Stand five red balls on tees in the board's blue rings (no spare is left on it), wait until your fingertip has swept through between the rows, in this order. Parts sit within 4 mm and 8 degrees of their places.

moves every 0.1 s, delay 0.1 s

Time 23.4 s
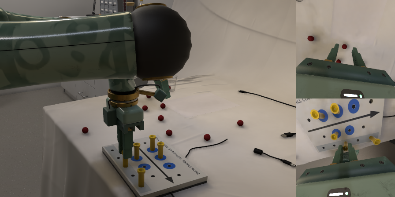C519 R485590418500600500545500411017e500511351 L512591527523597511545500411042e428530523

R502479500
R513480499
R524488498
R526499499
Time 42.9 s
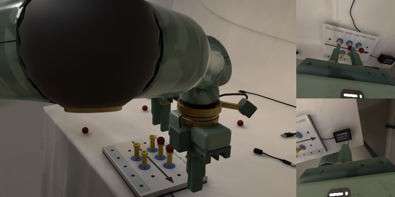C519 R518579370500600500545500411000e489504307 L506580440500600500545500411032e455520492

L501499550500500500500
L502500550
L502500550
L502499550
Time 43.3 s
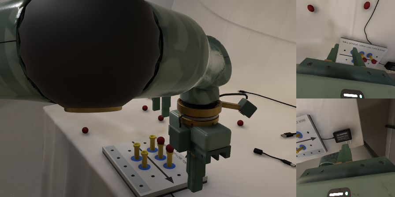C519 R518579370500600500545500411000e489504307 L507579460500600500545500411042e449520502

L501499550
L501502550
L502505549500500500500
L502513543
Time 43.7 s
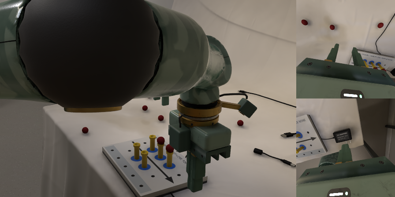C519 R518579370500600500545500411000e489504307 L507580482500600500545500411042e442522512

L501521534
L500522519
L500519507
L500511501
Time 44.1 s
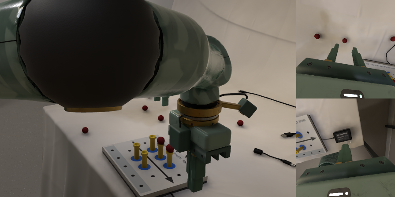C519 R518579370500600500545500411000e489504307 L508588497500600500545500411042e439527515

L500503500
hold
hold
L499511501
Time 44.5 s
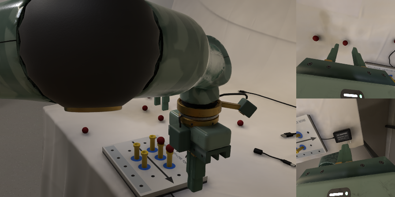C519 R518579370500600500545500411000e489504307 L508591498500600500545500411042e439528514

L499523502500500500490
L500524501
L500519500
L500512499
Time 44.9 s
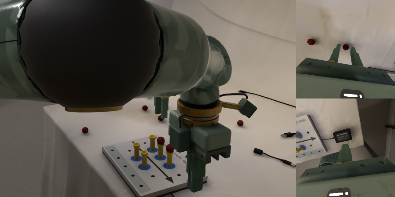C519 R518579370500600500545500411000e489504307 L508600498500600500545500411032e439533513

L500507500
L500503500
hold
hold
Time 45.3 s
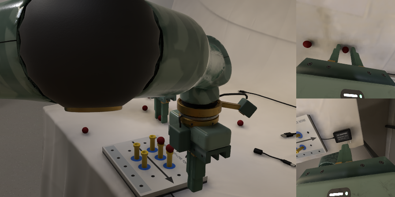C519 R518579370500600500545500411000e489504307 L508603498500600500545500411032e439535512

L499499500500500500479
hold
hold
hold
hold
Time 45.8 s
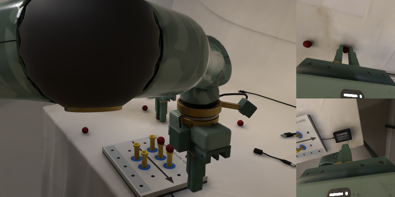C519 R518579370500600500545500411000e489504307 L508603498500600500545500411016e439535512

hold
hold
L499485500
L499470499
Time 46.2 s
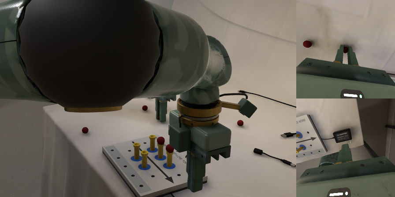C519 R518579370500600500545500411000e489504307 L508601498500600500545500411014e439534513

L499459494
L497456487
L496464473
L494475460
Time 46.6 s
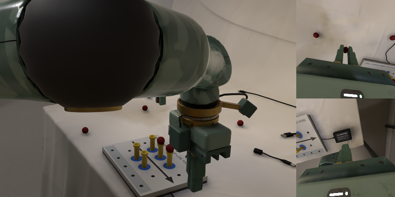C519 R518579370500600500545500411000e489504307 L507583492500600500545500411013e439525515

L493486451
L493494447
L493498446
L492499446
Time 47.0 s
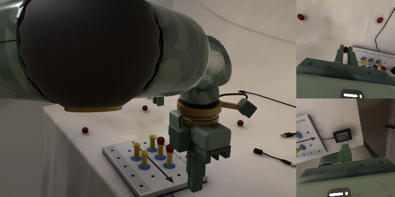C519 R518579370500600500545500411000e489504307 L505580472500600500545500411013e443522511

L492500446
L493501447500500500500
L494503451
L494507459
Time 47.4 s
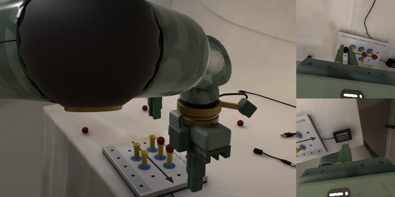C519 R518579370500600500545500411000e489504307 L502580448500600501545501411013e451520500

L496513476
L498516491
L499510498
hold
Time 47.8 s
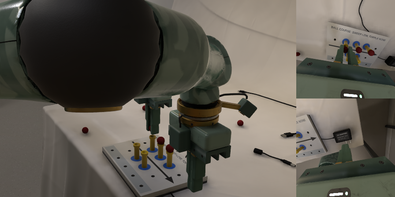C519 R518579370500600500545500411000e489504307 L501586439499600500545500411013e454523493

hold
hold
L499503499
L499505499
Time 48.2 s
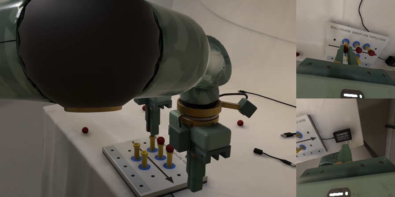C519 R518579370500600500545500411000e489504307 L500586439500600500545500411013e454523493

L499504499
L499503500500500500518
hold
hold
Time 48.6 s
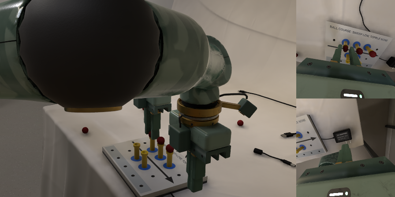C519 R518579370500600500545500411000e489504307 L500588439499600500545500411032e454524493

hold
hold
hold
L500489500
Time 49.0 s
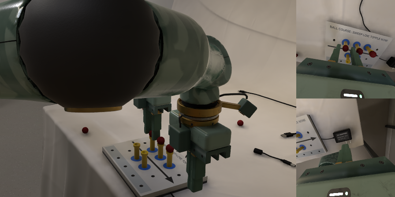C519 R518579370500600500545500411000e489504307 L500588439499600500545500411031e454524493

L499479501
L498479509
L498485520
L497492534
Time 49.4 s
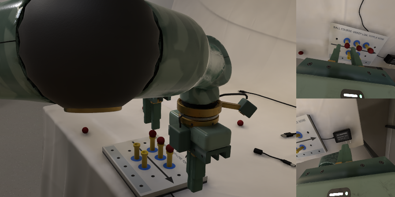C519 R518579370500600500545500411000e489504307 L500580442500600500545500411031e454520495

L497497545500500500510
L496499550e478505532
L496499552e477506530
L496499552
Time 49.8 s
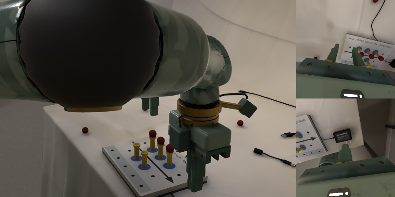C519 R518579370500600500545500411000e489504307 L499579465500600500545500411041e443520510

L496500551
L496500551
L496499551
L496499551
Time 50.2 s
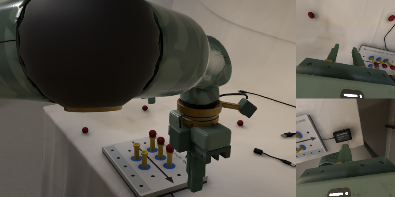C519 R518579370500600500545500411000e489504307 L497579485500600500545500411041e436521518

L495500551
L495502551
L496505549500500500500
L497513543
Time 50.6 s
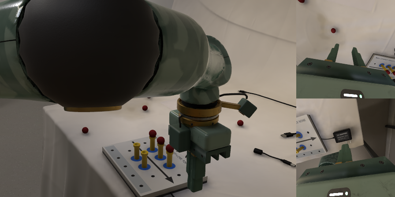C519 R518579370500600500545500411000e489504307 L495580508500600500545500411041e427522525

L498521534
L499523520
L499520508
L500512501
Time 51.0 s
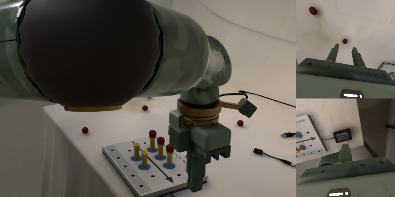C519 R518579370500600500545500411000e489504307 L494590521499600500545500411041e424528527

hold
hold
L499499500
L499501500
L499509501
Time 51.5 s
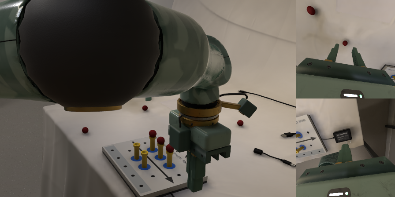C519 R518579370500600500545500411000e489504307 L495591521500600500545500411041e424529527

L499518501500500500490
L499521501
L499519501
L500513499
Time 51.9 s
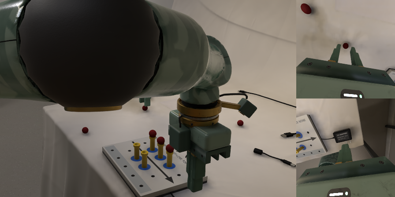C519 R518579370500600500545500411000e489504307 L494599521499600500545500411031e424533526

L500507499
L499503500
hold
hold
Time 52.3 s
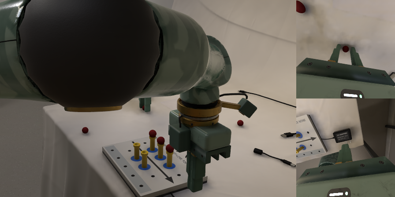C519 R518579370500600500545500411000e489504307 L494602521500600500545500411031e424534525

L500499500500500500479
hold
hold
hold
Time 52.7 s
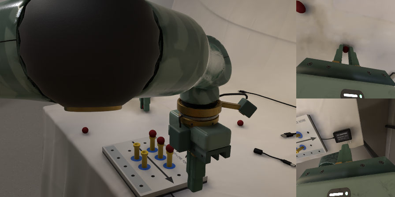C519 R518579370500600500545500411000e489504307 L494602521500600500545500411017e424534525

hold
hold
hold
L499486499
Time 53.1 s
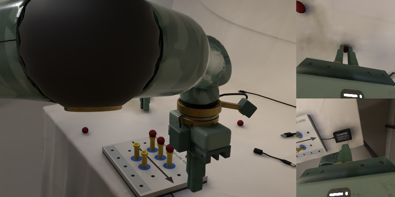C519 R518579370500600500545500411000e489504307 L494602521500600500545500411013e424534525

L499471498
R499499499 L499460495
L499457488
L498464474
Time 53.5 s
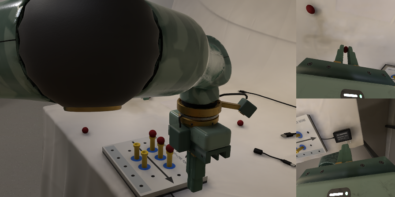C519 R518579370500600500545500411000e489504307 L494589520500600500545500411013e423529527

L498475460
L498486452
L497494448
L497498447
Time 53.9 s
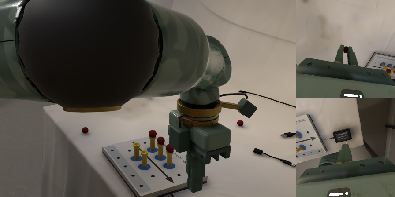C519 R518579370500600500545500411000e489504307 L493579499500600501545500411013e427522525

L497500447
L498500447
L497500447
L497500447
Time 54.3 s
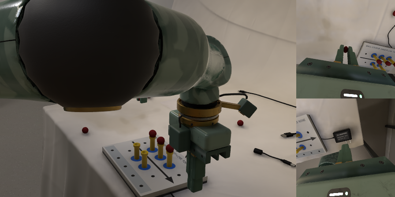C519 R518579370500600500545500411000e489504307 L493579478500600500545500411013e433521520

L498500447500500500500
L498499447
L497499447
L497500448
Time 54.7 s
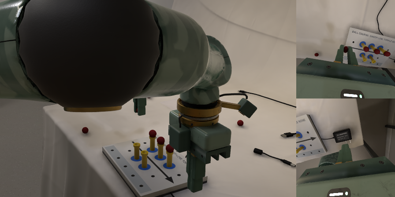C519 R518579370500600500545500411000e489504307 L492579451499600501545501411013e447519506

L498500449
L498503453500500499500
L498507459e514507471
L498512475
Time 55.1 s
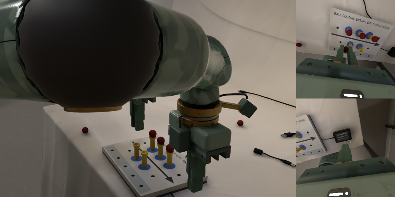C519 R518579370500600500545500411000e489504307 L491581430500600501545501411013e455519491

L499515490
L500510498
hold
hold
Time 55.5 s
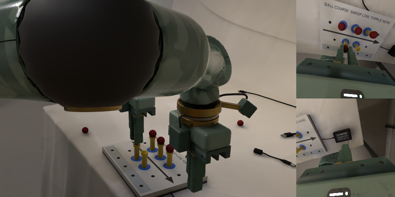C519 R518579370500600500545500411000e489504307 L491585428500600500545501411013e456522489

L499499500
hold
L499502500
L498504500
L498505500
L499504500500500500519
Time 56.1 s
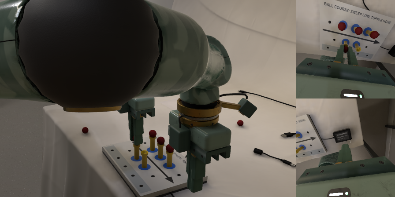C519 R518579370500600500545500411000e489504307 L490586428500600500545500411013e456523490

hold
hold
hold
hold
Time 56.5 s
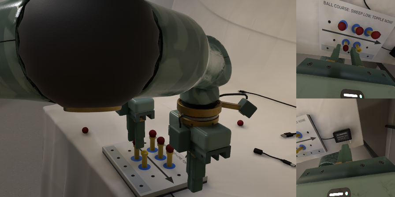C519 R518579370500600500545500411000e489504307 L490587428500600500545500411032e456524490

hold
L499489500
L498479501
L492480507
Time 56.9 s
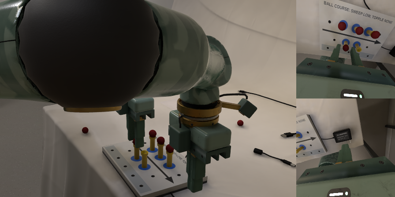C519 R518579370500600500545500411000e489504307 L490584428500600500545500411032e456520490

L485487515
L477493525
L468498534500500501510
L464499539e473500542
